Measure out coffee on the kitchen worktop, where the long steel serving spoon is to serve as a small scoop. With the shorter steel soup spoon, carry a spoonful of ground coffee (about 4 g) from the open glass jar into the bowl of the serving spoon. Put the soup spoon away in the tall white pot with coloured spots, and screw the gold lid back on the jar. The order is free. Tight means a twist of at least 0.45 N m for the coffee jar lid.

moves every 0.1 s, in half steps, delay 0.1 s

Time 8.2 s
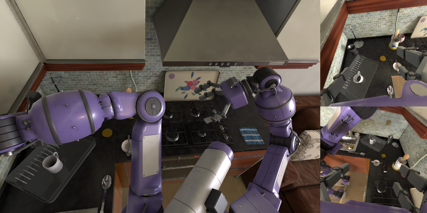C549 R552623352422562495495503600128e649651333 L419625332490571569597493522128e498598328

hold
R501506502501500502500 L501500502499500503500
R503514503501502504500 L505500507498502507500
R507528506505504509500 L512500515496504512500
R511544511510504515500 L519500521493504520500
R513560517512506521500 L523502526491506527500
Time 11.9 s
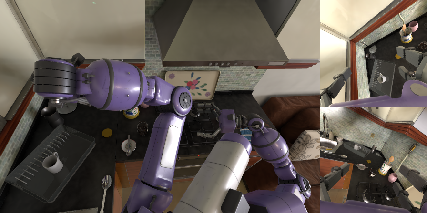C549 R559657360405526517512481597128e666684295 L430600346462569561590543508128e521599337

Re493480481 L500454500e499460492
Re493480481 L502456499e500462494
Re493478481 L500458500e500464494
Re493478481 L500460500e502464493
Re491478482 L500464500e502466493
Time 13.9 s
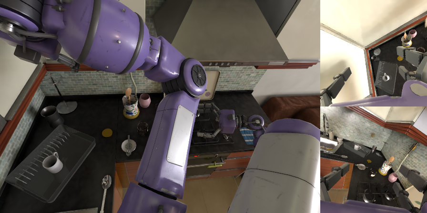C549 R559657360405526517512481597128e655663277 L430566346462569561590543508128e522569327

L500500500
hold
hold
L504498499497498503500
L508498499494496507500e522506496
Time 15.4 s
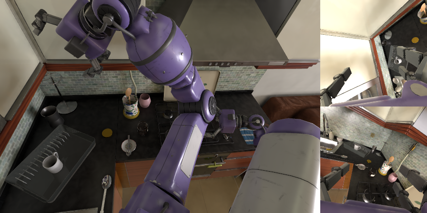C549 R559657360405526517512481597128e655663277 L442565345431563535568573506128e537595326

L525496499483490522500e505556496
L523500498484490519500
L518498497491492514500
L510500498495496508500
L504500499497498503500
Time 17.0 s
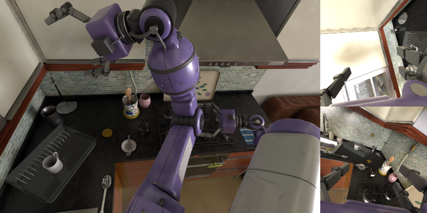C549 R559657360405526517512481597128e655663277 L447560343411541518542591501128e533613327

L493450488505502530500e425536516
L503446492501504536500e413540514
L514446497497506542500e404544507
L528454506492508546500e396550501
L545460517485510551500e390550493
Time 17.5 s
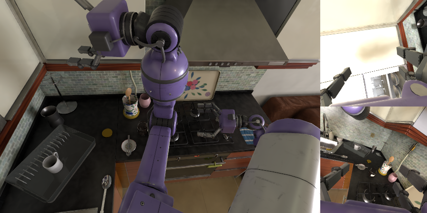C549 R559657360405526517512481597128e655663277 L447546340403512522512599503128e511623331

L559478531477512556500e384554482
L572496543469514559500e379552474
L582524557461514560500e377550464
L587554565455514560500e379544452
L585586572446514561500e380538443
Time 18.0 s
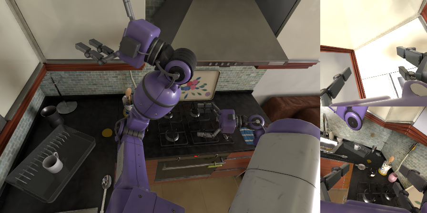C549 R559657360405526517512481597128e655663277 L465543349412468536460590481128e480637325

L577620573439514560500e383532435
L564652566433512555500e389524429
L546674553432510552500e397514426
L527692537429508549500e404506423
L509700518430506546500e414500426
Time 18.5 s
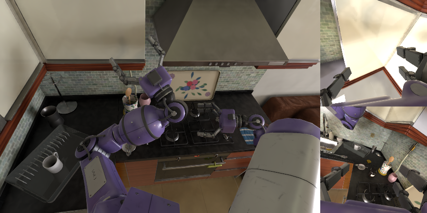C549 R559657360405526517512481597128e655663277 L484578367440457567420534451128e449644308

L493694498432504541500e423492429
L480688482434500536500e436490434
L470666466441500531500e445484440
L465646458448498526500e454484447
L464622456455498522500e464484456
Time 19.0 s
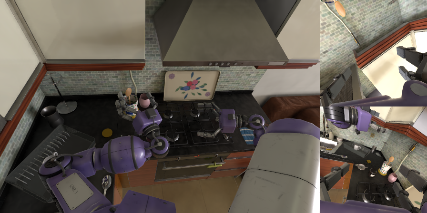C549 R559657360405526517512481597128e655663277 L482630365454485588418470452128e429643288

L468592461463498516500e472484466
L474568467473498513500e482490475
L483542479484498508500e491492486
L494518490
hold
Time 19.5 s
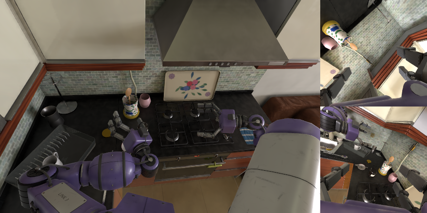C549 R559657360405526517512481597128e655663277 L474653355453504588425444463128e422639280

hold
hold
hold
L501500502498500501460
L501504504498500505460
L502508506497502510460e502514495
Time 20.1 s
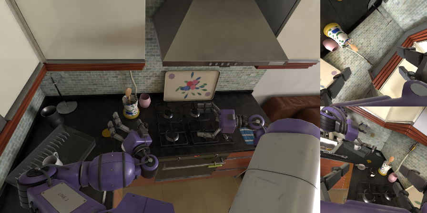C549 R559657360405526517512481597128e655663277 L474654355453505588426444464128e422639280

L504516511495504519500e505520490
L508522514491506527460e506514498
L511522517491506531460e507504508
L510528520491506533460e507502512
L510524520491506533460
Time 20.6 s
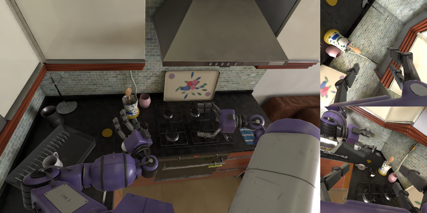C549 R559657360405526517512481597128e655663277 L475658358455502589435430469088e423642280

L509528518489506532460
L511526517489506532460
R500500500500500500469 L511526517489506532477
R496506501500502504500 L509526518489508532500
R492510501501508508500 L506526517487508533500
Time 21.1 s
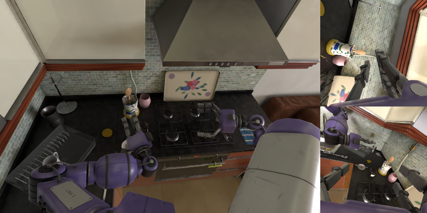C549 R559657360405526517512481597128e655663277 L478666364461497592462409481023e426643283

R484520502502514516500 L508526514486506531500e503488514
R478526504502520523500 L508524514485506529500e504486516
R474530506501522525500 L508522514484508530500e498486511
R474532506501524525500 L504524511481508529500e495484508
R474530506502524527500 L504520509480508527500
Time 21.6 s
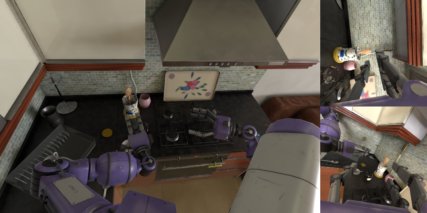C549 R554663361405510531529483594097e648674268 L480673368468498595491401495023e426640286

R474530504502524527500 L503518507480508525500
R474534506500524528500 L502522506479510523500
R474534506499524526500 L500520504477510524500
R472534506497522525500 L499518503475508525500
R468532506494522524500 L498516501474508523500
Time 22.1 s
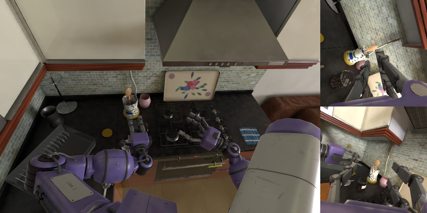C549 R547671363415487551552493585097e627690252 L481679370475510596516402514023e424635288

R466532507491520523500 L500518500474508521500
R464532507486516520500 L498516501474508521500
R460532509481514518500 L498516501472508521500e496462512
R458532508478512515500 L498518501471508520500
R454530509475510514500 L497516499472508521500
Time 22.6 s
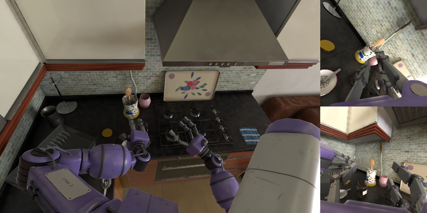C549 R538680365429477567566513574097e604695242 L480683370478529593537414536023e423626290

R452534510471508513500 L497518499472508521500
R452532510470506511500 L498516501472508521500
R452530510471504507500 L498516501472508521500
R452528508475506501500 L497516499474508521500
R455530506477506496500e625464630 L497516499473508519500
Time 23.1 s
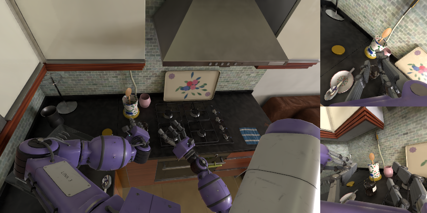C549 R524689367437488576568539562097e602695245 L480688370477548585557436552023e423619293

R464538507481508490500e603454636 L496516500473510519500
R471548509483510483500e550458609 L494514500473512519500
R468540506487508477500e510468582 L493514498474514516500
R467538504489508472500e492476567 L492514495475516514500
R469538503492508469500e480480559 L492514495475518514500
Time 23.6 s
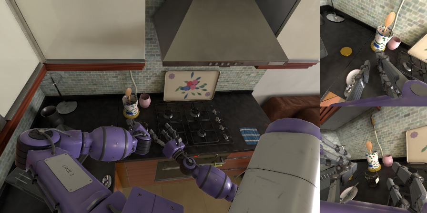C549 R514698369443507582577541549097e619686273 L478692370475564573572462558023e425613297

R469536503495508465500e471484552 L492514497476518511500
R471536503495508465500e461486545 L490512497478520509500
R470538501495508465500 L490514495478522509500
R473534502496508467500 L488510496478524509500
R475532501495508470500 L489514494477526507500
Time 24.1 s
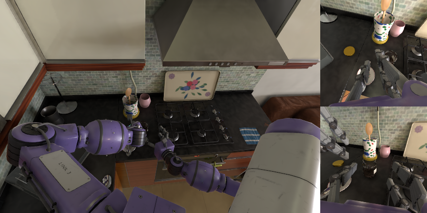C549 R506709370456527586590516541097e611683286 L476696369480576562585482549023e424606297

R482524503495506476500 L488512496478528504500
R487514501496504484500 L487512494477528502500
R496506500 L487510494477526502500
R498500501 L486512492477526502500
R501500502500500500500 L488516496477526502500
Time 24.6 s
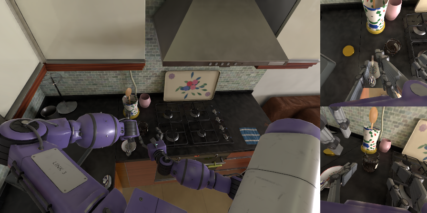C549 R501715370467538586593500536097e601682290 L472699367491587548596495528023e422599295

L488520502475522501500
L490530508472518500500e523492532
L494536513470514499500
R500500500 L496542517468508500500
L496546523467504498500
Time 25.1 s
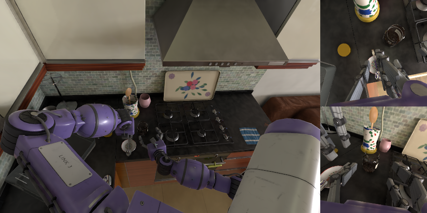C549 R501715370467538586593500536097e601682290 L469707368498597525600500510023e427597301

L497552525467502498500
L499550524469502497500
L500538517478500498500
L500522511487500499500
L499510503
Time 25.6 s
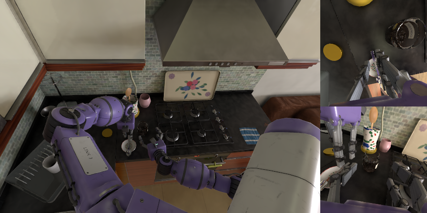C549 R501715370467538586593500536097e601682290 L469719374501600497600500508023e440609313

hold
L500500500
hold
R498502501500500500493
R495506508503500501500
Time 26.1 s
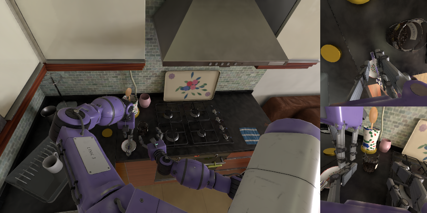C549 R501715370467538586593500536097e601682290 L469720375501600494600500508023e441611314

R489510517508500503500
R480522531515500505500
R472532543518500508500
R467536549518500508500
R470534550513500506500
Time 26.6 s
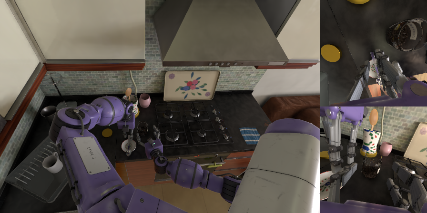C549 R496720379465526590593500536097e594682290 L469720375501600495600500508023e441611314

R478528543507500502500
R484522536 L500502500
R489518528 L500508500498498501500
R493512520498500501469 L499518503500496500500
R496508512 L499526503500496500500
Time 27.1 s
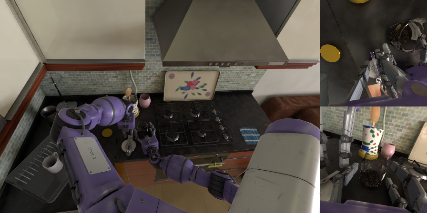C549 R491726389465520592593500536088e579678293 L469721375500600494600500508023e441611315

L497530503500496500500
L498528505
L497524503
L497518503e508504503
L498512505
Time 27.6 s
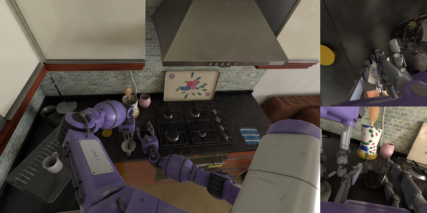C549 R492726389467520592594499534068e578678294 L469728375501600494599500511023e443616315

L499508503
hold
hold
L497502503501498502485
hold
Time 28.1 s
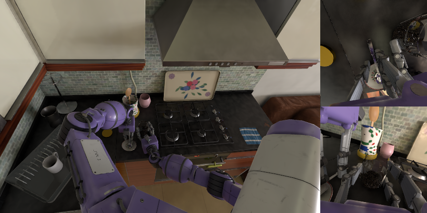C549 R492726389467520592594499534068e578677294 L469729375501600494599500511023e444617316

L499502503500500500500
hold
hold
hold
hold
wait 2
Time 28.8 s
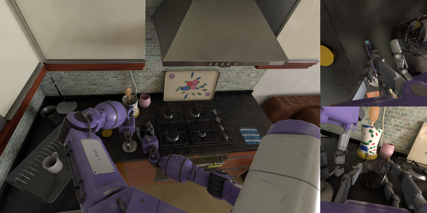C549 R492726389467520592594499534068e578678294 L469729375500600495599500511007e444616316

hold
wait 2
L498504505
hold
L498504505
hold
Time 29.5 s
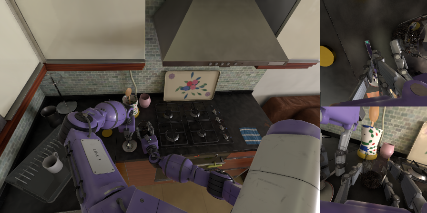C549 R492726389467520592594499534068e578677294 L469729375500600495599500511007e445617316

hold
R490502502499496498500 L496504501500500500515
R490492502502496493500
R495476504506496483500 L498504501
R501460504510498475500
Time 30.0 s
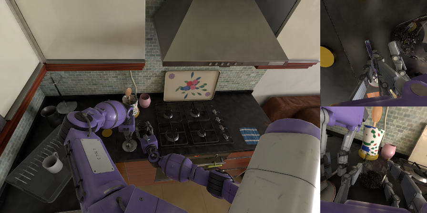C549 R491725390466521592593494536068e578677294 L468729375501600494599500511007e445617316

R509464501512498470500
R515476501514498469500 L500504500
R520486503514500469500
R522488502512500470500
R522490500514500469500 L498502507
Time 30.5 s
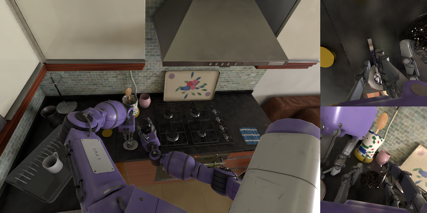C549 R494717390470520593587464535068e583677296 L468729375500600494599500511022e445617316

R524490501513500467500 L498502516
R524490501513500467500 L497504525
R522490502512500470500 L494504530
R522490502514500469500 L496504529
R522488500514500469500 L494504528
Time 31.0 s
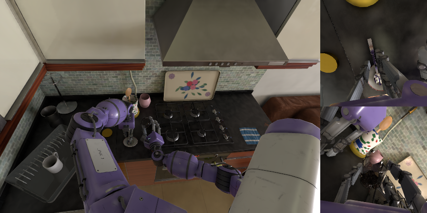C549 R501714391476516596571436529068e587676298 L467729381501600494599500511022e448620318

R523490500514500469500 L495506526502498499500
R524490501513502467500 L497506520
R520488503511500468500
R520488503512500470500 L499504503501500502500
R524490501514500469500
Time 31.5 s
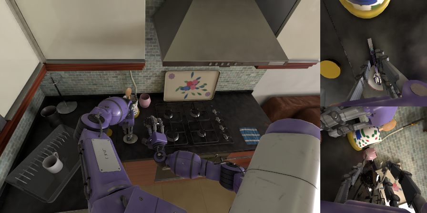C549 R506711391480512597550416521068e592674301 L467730386501600494599499512022e453623319

R522490500514500469500
R522490502512500470500
R518490502511500472500
R514492503509500479500e509490512
R510496503506500487500e506492510
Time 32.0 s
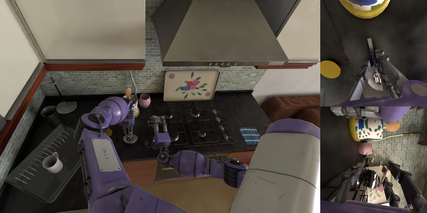C549 R512708391482505598522403509068e596672303 L467730386501600494599500512022e453623320

hold
hold
hold
hold
R500500500
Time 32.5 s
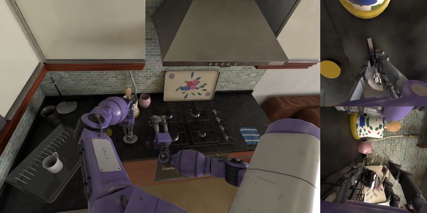C549 R513708391482504598518402507068e597671304 L467730386501600494599500512022e453623320

hold
hold
hold
hold
hold
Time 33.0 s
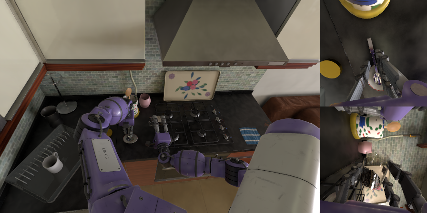C549 R513708391482504598518402507068e597671304 L467730386501600494599500512022e453623320

hold
hold
L498500501
L498494501
L500488500
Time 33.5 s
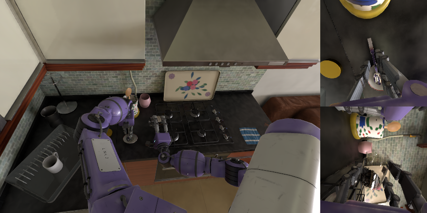C549 R513708391482504598518402507068e597671304 L466729386501600494599500512022e453623320

L501484502503500501500
L498486511509500501500
L497490525518500502500e488480496
L494496534525500503500e486480497
L495496538529500504500
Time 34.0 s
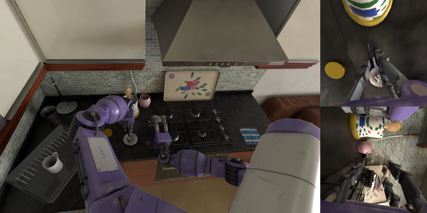C549 R513708391482504598518402507068e597671304 L466726390499600504599500512022e450619319

L496500529523500504500
L497496520516500502500
L499500509
L501502502502500499500
hold
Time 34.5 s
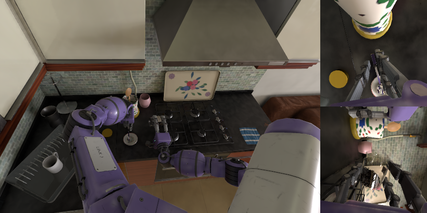C549 R513708391482504598518402507068e597672304 L465726396497598519599501512022e447616318

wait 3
L501500497
L501498497
L501498497
hold
hold
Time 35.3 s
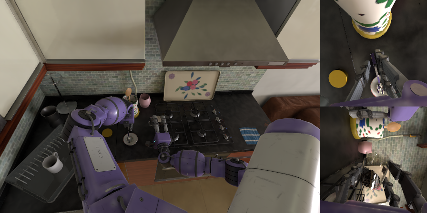C549 R513708391482504598518402507068e597672304 L465725395497598519599500512022e447616318

hold
L499506498
L500514496
L503520490
L502518489
L501512480
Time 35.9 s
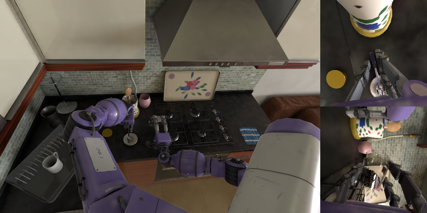C549 R513708391482504598518402508068e597672304 L466728394497598519599500512022e447618317

L501504474
L499502468
L499502468
L499502468
L499502470e488484492
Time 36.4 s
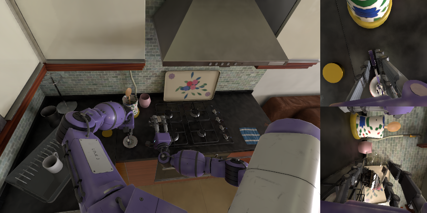C549 R513708391482504598518402507068e597672304 L466729388497598520599500512022e443616315

L501502474
L500502478497500499500
L496502491493500498500
L497502503489500500500
L498500516482500498500
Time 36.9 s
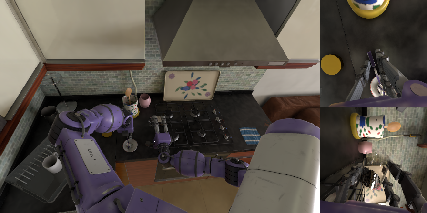C549 R513708391482504598518402507068e597671304 L466729382498598517599500512022e440613313

L499500520478500498500
L500500517480500497500
L502498510487500499500
L500498504
hold
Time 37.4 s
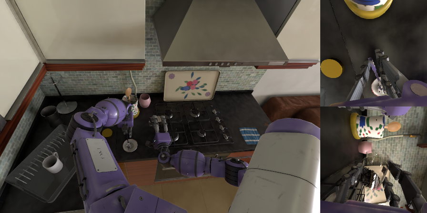C549 R513708391482504598518402508068e597671304 L465729386500600501599500512022e449620318

L500500500500500500500
L501500502500500500485
hold
hold
hold
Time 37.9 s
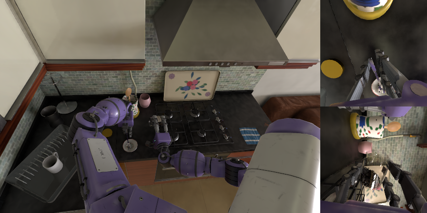C549 R513708391482504598518402507068e597671304 L465729386500600500599500512022e449620318

hold
hold
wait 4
L499500498500500500509
hold
L500500500
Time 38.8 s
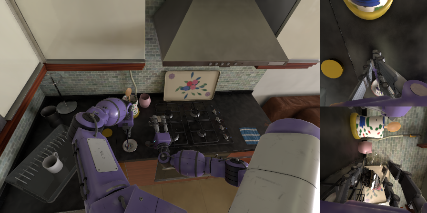C549 R513708391482504598518402507068e597671304 L465729386500600501599500512009e449620318

hold
hold
hold
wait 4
L501500497
L500500496
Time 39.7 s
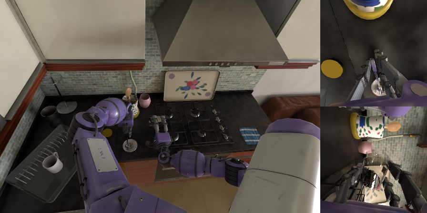C549 R513708391482504598518402507068e597671304 L465729386500600500599500512018e449620318

L500500494
L500500494
L500500496
hold
hold
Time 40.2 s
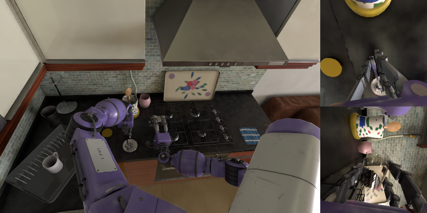C549 R513708391482504598518402507068e597671304 L465729385500600501599500512018e448619317

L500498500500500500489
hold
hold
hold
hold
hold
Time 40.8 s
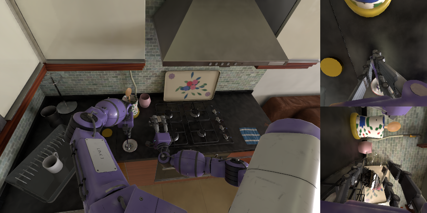C549 R513708391482504598518402507068e597671304 L465729385500600501599500512009e448619317

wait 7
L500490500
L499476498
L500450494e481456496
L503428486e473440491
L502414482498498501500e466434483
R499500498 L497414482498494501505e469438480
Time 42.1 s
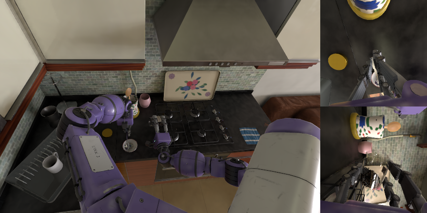C549 R513708391482504598518402507068e597671304 L466719383500600501599500512011e444610316

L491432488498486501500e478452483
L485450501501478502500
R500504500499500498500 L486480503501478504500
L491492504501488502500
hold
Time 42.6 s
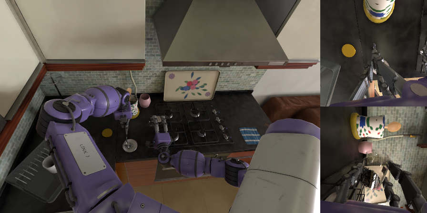C549 R513708391482504598517402507068e597671304 L463703381497600502597502526006e438599312

hold
L500502500500500500519
L501510504500502500500
R500500500 L501522508500504500500
L501540513499508498500
